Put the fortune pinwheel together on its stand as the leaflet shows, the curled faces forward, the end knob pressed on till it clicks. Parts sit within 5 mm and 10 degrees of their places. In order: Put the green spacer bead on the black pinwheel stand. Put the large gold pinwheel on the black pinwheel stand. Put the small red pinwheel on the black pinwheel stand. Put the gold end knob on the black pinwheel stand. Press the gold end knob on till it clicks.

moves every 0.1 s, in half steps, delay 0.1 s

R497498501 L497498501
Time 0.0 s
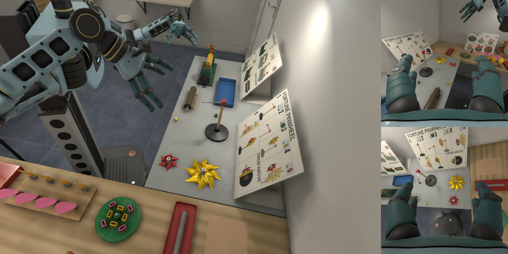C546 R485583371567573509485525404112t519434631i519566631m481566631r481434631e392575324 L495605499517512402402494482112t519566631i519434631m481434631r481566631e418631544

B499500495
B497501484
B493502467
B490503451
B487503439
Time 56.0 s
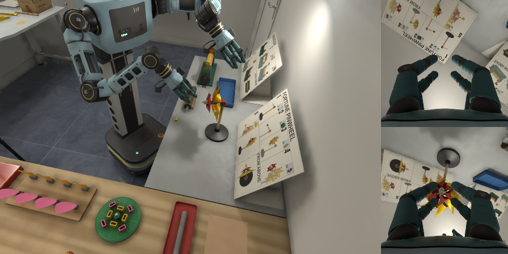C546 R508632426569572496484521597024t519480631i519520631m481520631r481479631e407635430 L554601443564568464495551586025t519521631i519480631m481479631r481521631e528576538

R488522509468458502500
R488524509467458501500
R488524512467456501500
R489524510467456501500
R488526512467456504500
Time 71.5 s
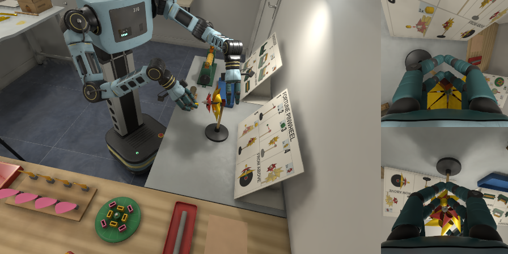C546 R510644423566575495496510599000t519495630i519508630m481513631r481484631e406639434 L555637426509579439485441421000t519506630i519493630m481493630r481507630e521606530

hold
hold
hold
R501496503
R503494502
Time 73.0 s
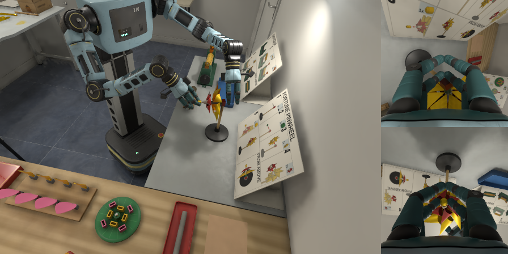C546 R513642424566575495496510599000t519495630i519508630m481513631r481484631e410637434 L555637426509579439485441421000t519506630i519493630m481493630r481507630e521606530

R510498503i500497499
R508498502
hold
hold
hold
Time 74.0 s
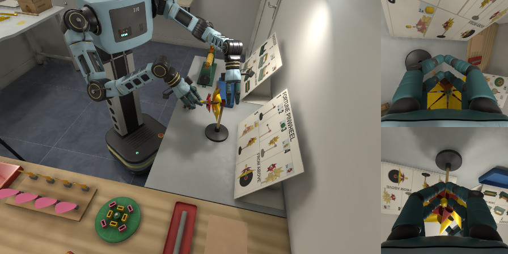C546 R515641424567574495496510599000t519495630i519508630m481513631r481484631e411637435 L555637426509579439485441421000t519506630i519493631m481493630r481507630e521606530

hold
L496498502
Rt500499500i500500499m500497499r500504499 L495498501
Rt500491501i500507501m500502500r500499500 L492498502
Rt500485501i500512501m500507500r500496500 L492498502
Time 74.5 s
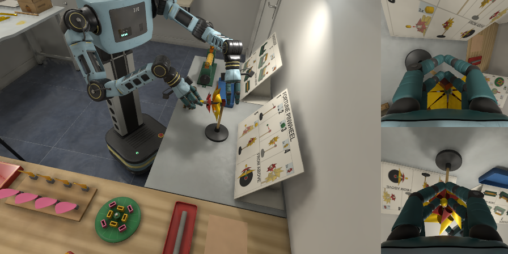C546 R515641424567574495496510599000t519494630i519509630m481513631r481484631e411637435 L555637426509579439485441421000t519506630i519493631m481493630r481507630e521606530

Rt500486501i500512501m500507500r500495500 L492498502
Rm500506500
R493500500t500497500m500503500r500498500 L495498501
R487500502i500501500
R478500506
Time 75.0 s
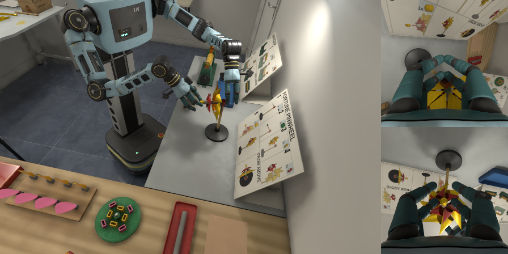C546 R515641424567574495496510599026t519479631i519521631m481521631r481479631e411637435 L554637426509579439485441421000t519506630i519493631m481493630r481507630e521606530

R472498512i500499500
R475498518
R480500523
R489500523 Lt500499499
R492500521
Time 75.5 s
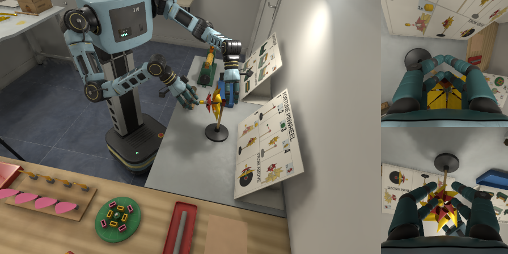C546 R511641427567574495496510599025t519479631i519521631m481521631r481479631e408639435 L553637426509579439485441421000t519506630i519493631m481493630r481507630e521606530

R496498514
Lt500498499
hold
hold
hold
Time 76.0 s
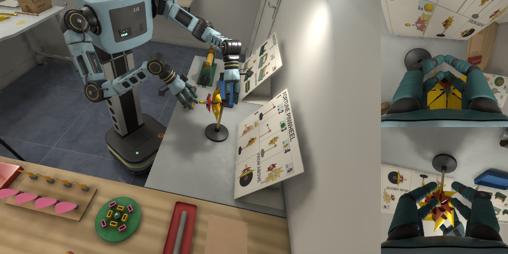C546 R511641429567574495496510599025t519479631i519520631m481521631r481479631e408639436 L553637426509579439485441421000t519507630i519493631m481493630r481507630e521606530

hold
hold
R501500503
R505500503 L496498502
R508500502
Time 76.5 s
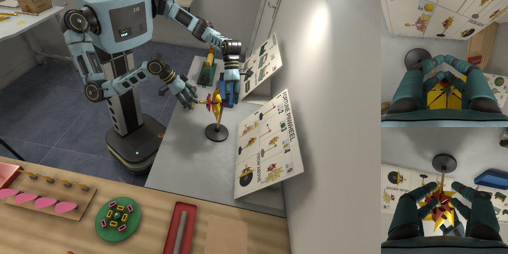C546 R511641429567574495496510599025t519479631i519520631m481521631r481479631e408639436 L553637426509579439485441421000t519507630i519493631m481493630r481507630e521606530

R509498501 L495498501
R508498502 L493498500
R511498502 L493498500
R511498502500498500500 L492500502
R512498503 L490500501
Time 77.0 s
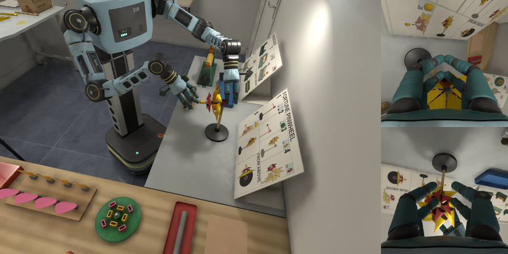C546 R512641429567574495497510599025t519479631i519520631m481521631r481481630e409639436 L553637426510579439486441421000t519507630i519493631m481493630r481506630e521606530

R514500504r500498502 L488500500m500503499
R514500504r500497502 L488500500
R516500505r500496503 L486500501
R499500502500498500500r500493503 L499500502r500498499
Rr500491504 L500500500
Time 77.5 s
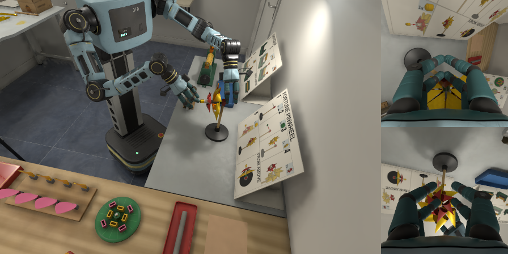C546 R512641429567574495497510599025t519479631i519520631m481521631r481485629e410638436 L553637426510579439486441421000t519507630i519493631m481493631r481506630e521606531

Rr500489504
Rr500490504
Rr500491503
R503500502r500492502
R501500503
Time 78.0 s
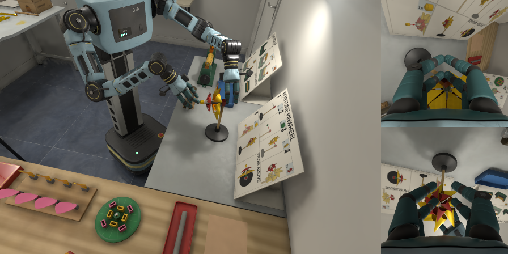C546 R512641429567574495496510599025t519479631i519520631m481521631r481479632e409639436 L553637426509579439486441421000t519507630i519493631m481493630r481507630e521606530

R498500503 L502500501
R492500502 L503500502
R488500500r500497501 L506498501
R487500499r500500499 L506498501
Rr500504499
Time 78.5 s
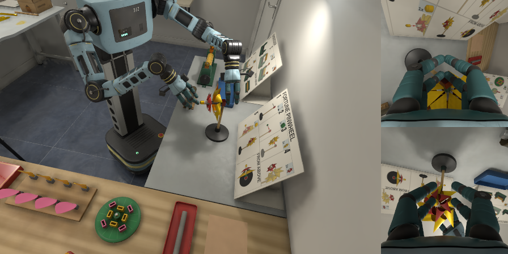C546 R511641429567574495496510599025t519479631i519520631m481521631r481474633e408639435 L554637426509579439485441421000t519507630i519493631m481493630r481507630e521606530

Rr500505498
hold
hold
R495496501t500496500i500505500m500505500r500497500 L500496504r500497499
R487492502t500493500i500508500m500507500r500493500 L502492508t500503501i500498500m500498500r500502500
R473482503i500507500r500494500 L505480519t500515501i500486501m500486501r500514501
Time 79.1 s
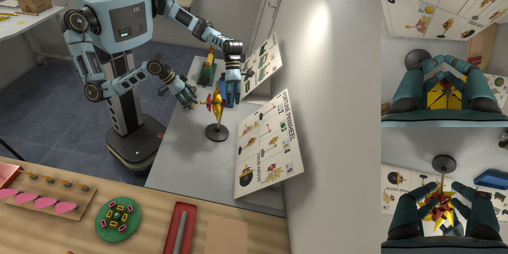C546 R510641429567575495496510599027t519478631i519521631m481522631r481478631e407639435 L555637426509579439485441421000t519507630i519493631m481493630r481507630e521606530

R459470503 L506464529t500519501i500478501m500478501r500522501
R442450503 L508440546t500519500i500480500m500480500r500520500
R432434504 L507420562t500511500m500488500r500512500
R430428505 L507410571t500505500
R431430506e477478461 L507412571t500501500i500499500m500499500r500501500
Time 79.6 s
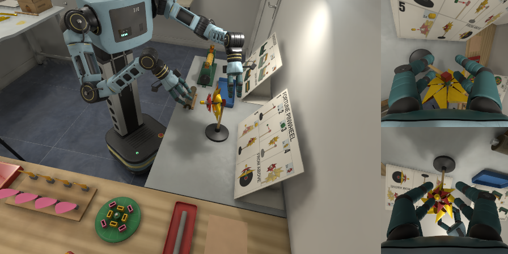C546 R502635429567574495496510599040t519472631i519528631m481528631r481472631e404639433 L556630432510579439485440421040t519528631i519472631m481472631r481528631e524604535

R446444505e480476463 L505428559
R460460502 L502446543t500499500
R477476500 L501466526
Li500501500m500501500r500499500
Lt500499500
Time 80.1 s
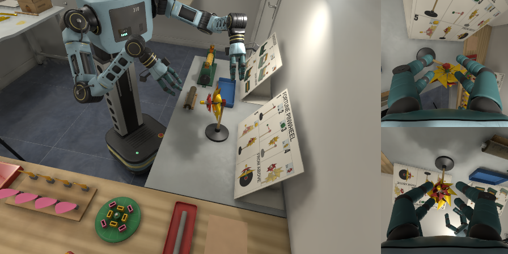C546 R492624429567574495496510599040t519472631i519528631m481528631r481472631e400636428 L557616443510579439485440421041t519529631i519471631m481471631r481529631e528601544

hold
hold
hold
hold
hold
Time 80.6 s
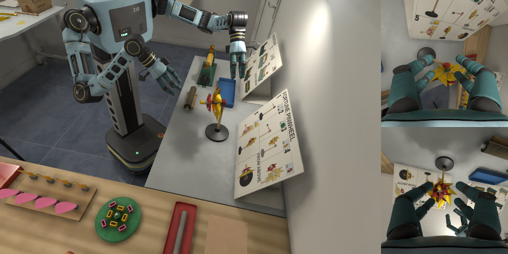C546 R492624429567574495496510599040t519472631i519528631m481528631r481472631e400636428 L558615443509579439485441421040t519528631i519472631m481472631r481528631e528600544

hold
hold
hold
hold
hold
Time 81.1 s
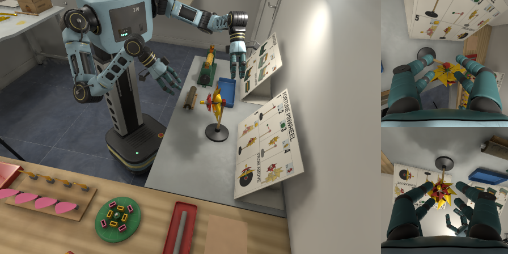C546 R492624429567575495496510599040t519472631i519528631m481528631r481472631e400636428 L558615443509579439485441421040t519528631i519472631m481472631r481528631e528600544

done
